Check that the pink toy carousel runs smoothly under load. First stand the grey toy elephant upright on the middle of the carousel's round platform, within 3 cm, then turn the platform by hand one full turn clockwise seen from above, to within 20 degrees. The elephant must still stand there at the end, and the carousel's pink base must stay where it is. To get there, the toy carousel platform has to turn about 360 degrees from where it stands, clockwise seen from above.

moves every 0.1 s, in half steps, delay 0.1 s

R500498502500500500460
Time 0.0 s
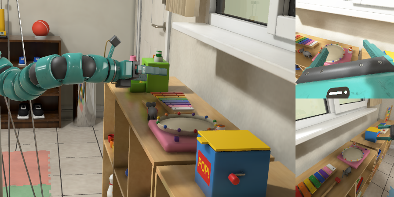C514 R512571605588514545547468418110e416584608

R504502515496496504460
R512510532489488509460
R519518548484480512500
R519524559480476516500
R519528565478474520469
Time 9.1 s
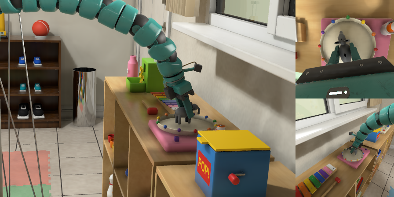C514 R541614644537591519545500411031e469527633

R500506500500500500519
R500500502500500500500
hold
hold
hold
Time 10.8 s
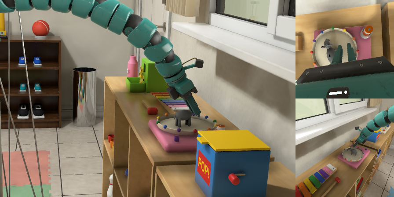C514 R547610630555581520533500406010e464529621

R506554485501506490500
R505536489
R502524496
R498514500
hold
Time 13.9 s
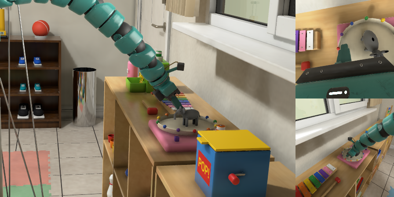C514 R538609662558579521535500406000e458520641

R522434434502490500500
R526464414502496500500
R527486402502502500500
R528506400500506500500
R525522404500510500500
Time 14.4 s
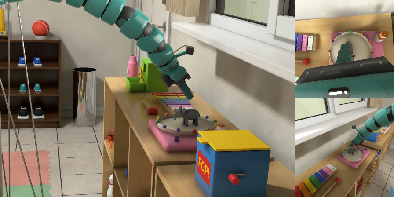C514 R545598641557579524539500408000e461518624

R516554429500512500500
R509578457500512500500
R504580482
R500570498498504498500
R500548502
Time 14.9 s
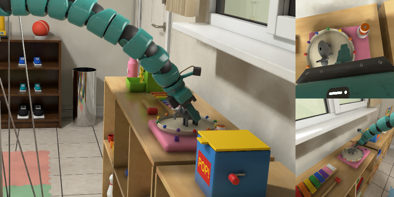C514 R548614627558579520531501405000e463535619

R498526504
R486510502498500502500
R468506502497500508500
R447506508497500512500e490464497
R431506518496500514500
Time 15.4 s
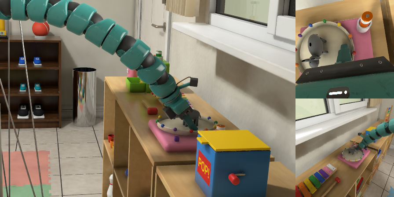C514 R544619626556581518531499405000e462533619

R428506532498498514500
R432506547498498514500
R445506560497500510500e479484544
R458506568
R473506575
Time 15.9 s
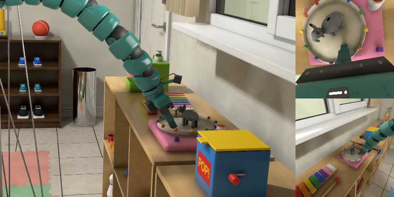C514 R527619635549586514530499405000e455525627

R489506579502498498500
R507506579504498496500
R521506579505500493500
R538504569503500490500
R546504558503498488500
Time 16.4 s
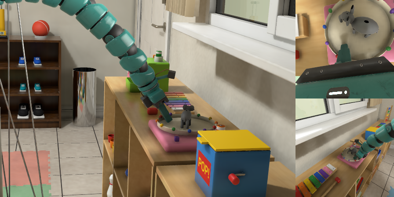C514 R529619654553583517530500405000e457526640

R542506539503498490500
R530506524503500492500
R515506514
hold
hold
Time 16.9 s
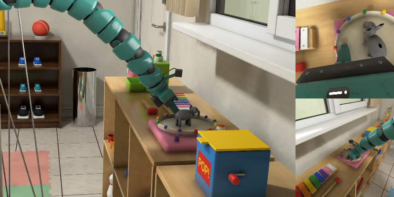C514 R537619661559579518530499405000e460529642

hold
R499488508500498502500
R499468510500494502500
R499438508500482502500
R495424506498472504500
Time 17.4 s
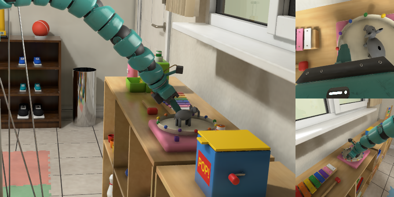C514 R537613662557579521536499407000e459525641

R491418505497466506500
R490418503497464508540
R490416503497464508540e492472451
R488422503499466506540e494490449
R488436501500472504540e495502457
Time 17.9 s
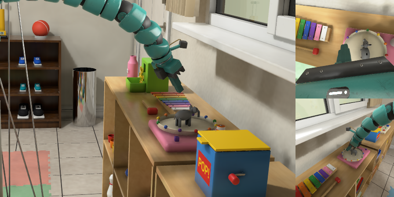C514 R535592663544583534562499422000e456515631

R492452499500480504540e498512468
R496474502500488502540
R498494502502496502540
R500498502502498500540
R498498502500500500537
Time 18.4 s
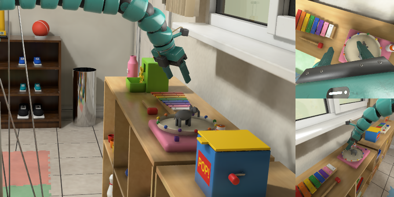C514 R534585662539584538569500428092e456516627

R498498502500500500500
hold
hold
hold
hold
